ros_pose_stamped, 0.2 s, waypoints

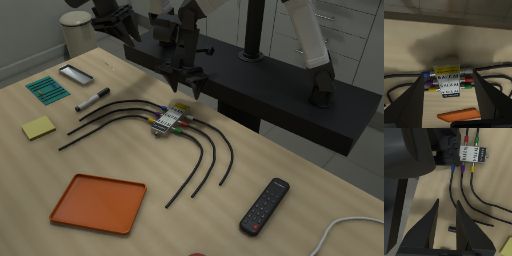R 334 -161 221, -13 29 -95, 99 14 -9, 27. L 264 -38 60, 37 6 -93, -13 99 1, 75. Camera 909 522 656, -58 -49 -66, -63 78 -2
right_pose: {position: {x: 0.3336, y: -0.1606, z: 0.2207}, orientation: {x: -0.652, y: -0.740, z: -0.068, w: 0.148}}
right_gripper: {position: 0.0275}
left_pose: {position: {x: 0.2642, y: -0.0380, z: 0.0596}, orientation: {x: -0.062, y: 0.979, z: 0.018, w: 0.192}}
left_gripper: {position: 0.0750}

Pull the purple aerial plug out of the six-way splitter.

right_pose: {position: {x: 0.3335, y: -0.1606, z: 0.2201}, orientation: {x: -0.653, y: -0.740, z: -0.068, w: 0.149}}
left_pose: {position: {x: 0.2765, y: -0.0352, z: 0.0477}, orientation: {x: -0.071, y: 0.978, z: 0.019, w: 0.193}}
